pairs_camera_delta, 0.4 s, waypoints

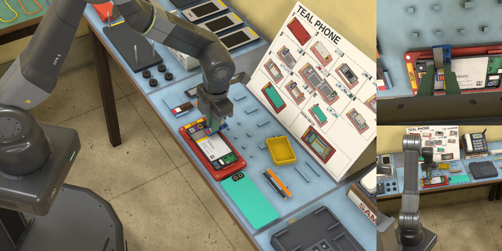R 68 -2 1370, -1 66 75, 52 65 -56, 14. Base. Camera 1087, 0 -65 -76

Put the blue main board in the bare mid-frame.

position x=-33 y=+3 z=+4 rotation rx=+0.9 ry=+1.5 rz=-0.7 grip=-2 | base forward=+0 left=+0 turn_left=+0.0
